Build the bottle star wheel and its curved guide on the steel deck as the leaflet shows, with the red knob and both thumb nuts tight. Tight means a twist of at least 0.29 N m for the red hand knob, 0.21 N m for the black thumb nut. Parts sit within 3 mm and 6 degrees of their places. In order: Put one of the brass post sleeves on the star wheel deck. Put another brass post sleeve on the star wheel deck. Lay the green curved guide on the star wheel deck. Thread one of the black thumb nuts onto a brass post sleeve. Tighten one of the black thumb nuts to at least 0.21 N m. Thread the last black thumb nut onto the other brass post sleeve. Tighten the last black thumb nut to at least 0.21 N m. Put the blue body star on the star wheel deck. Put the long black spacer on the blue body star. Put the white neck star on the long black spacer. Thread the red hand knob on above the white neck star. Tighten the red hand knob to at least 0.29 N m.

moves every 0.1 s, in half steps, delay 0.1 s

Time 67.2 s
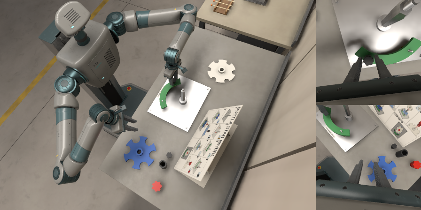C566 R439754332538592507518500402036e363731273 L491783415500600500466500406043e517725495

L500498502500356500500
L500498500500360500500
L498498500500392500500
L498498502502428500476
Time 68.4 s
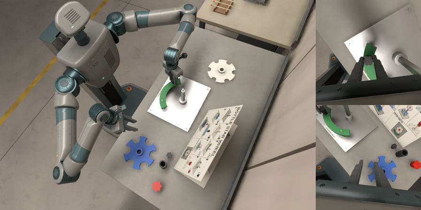C566 R439754332538592507518500402036e363732273 L491783415499600500555501416031e518725495

L500500500500642500500e500500496
L500500502498646500500
L500500502498648500500
L500500502498648500500
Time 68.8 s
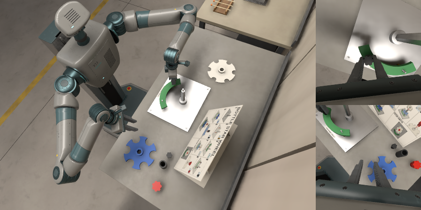C566 R439754332538592507518500402036e363731273 L491783415500600500480500402030e517725495

L500500500500648500500e502498502
L500500500500646502500
L500500500500646502500
L500500500498646502500
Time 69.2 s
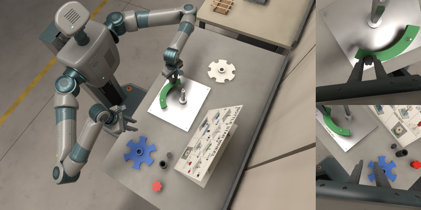C566 R439754332538592507518500402036e363732273 L491783415500600501414500450031e518724495

L500500502498646502500e498500500
L500500502500646502500
L500500502500646502500
L500500502500646502500
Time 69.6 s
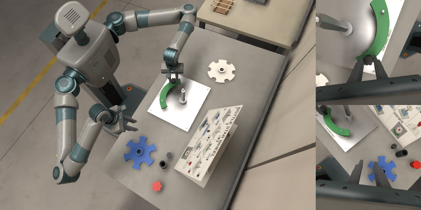C566 R439754332538592507518500402036e363731273 L491783415500600500405500530030e518724495

L500500502500646502500
L500500502500646502500e500498500
L500500502500646502500
L500500502500646502500
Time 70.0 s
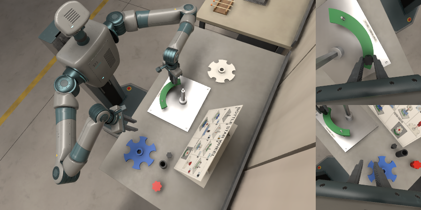C566 R439754332538592507518500402036e363732273 L491783415500600500458500591030e518724495

L500500502502646502500
L500500502502646502500
L500500500500646500500e500498496
L500500500500646500500
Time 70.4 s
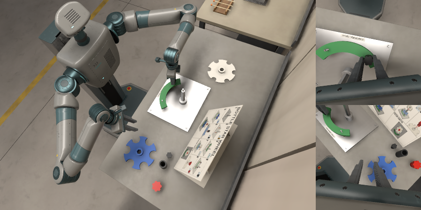C566 R439754332538592507518500402036e363732273 L491783415500600500548500588030e518725495

L500500500500648500500
L500500500500648500500
L500500500500640500500
L500500500500608500500
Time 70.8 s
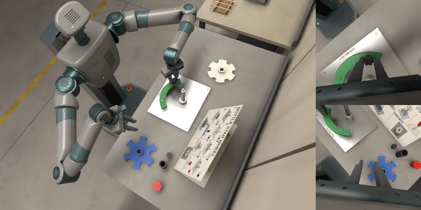C566 R439754332538592507518500402036e363732273 L491783415500600500597500524030e518724495

L500500500500570500512
hold
L500500500500514500500
L498498502
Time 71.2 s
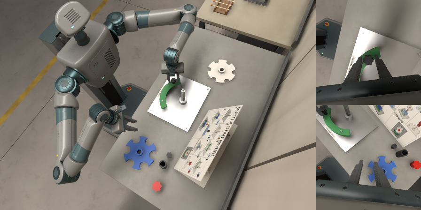C566 R439754332538592507518500402036e363732273 L492784415500600500600500494042e518725495

L498498502500494500500
L498498502500454500500e500494498
L498498502500410500500
L498498502500376500500
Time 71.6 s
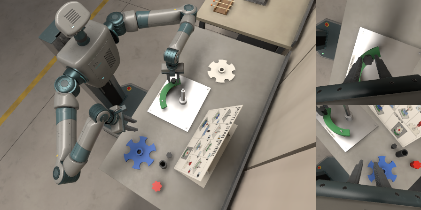C566 R439754332538592507518500402036e363731273 L491784415500600501600500506042e518724495

L498498502500362500500
L500498502500356500500
L500498502500356500500e500500502
L500498502500354500500
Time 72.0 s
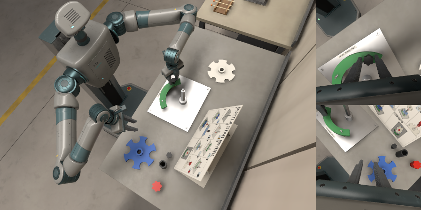C566 R439754332538592507518500402036e363731273 L491784415499600500559500581042e518725495

L498498502500354500500
L498498502500354500500
L498500502500356500500e500496500
L498500502502356500500
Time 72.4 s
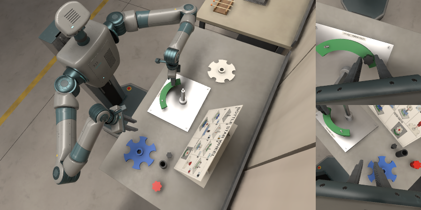C566 R439754332538592507518500402036e363731273 L491784415499600500481500598042e517725495

L498498502502356500500
L498498502500354500500
L500498502500354498500
L500498502500354498500
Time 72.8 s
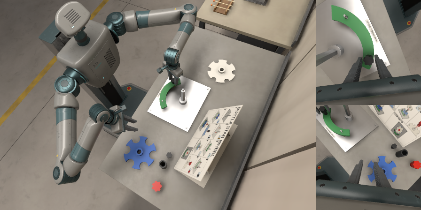C566 R439754332538592507518500402036e363732273 L491784415499600500421499561042e518724495

L498498502500356500500
L498498500500356500500e500500498
L498500502500356500500
L500500502502354500500
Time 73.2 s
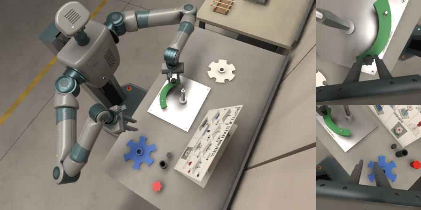C566 R439754332538592507518500402036e363732273 L491784415499600500401499483042e518725495

L498498502502354500500
L498498502500354498500e500498498
L498498502500356498500
L500498502500356498500
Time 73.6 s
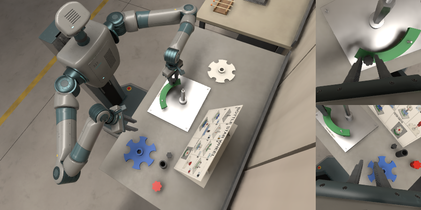C566 R439754332538592507518500402036e363731273 L491784415499600500446500416042e518725495

L500498502500354500500
L500498502500354500500e500498500
L498500502502360500500
L498498502502392500500
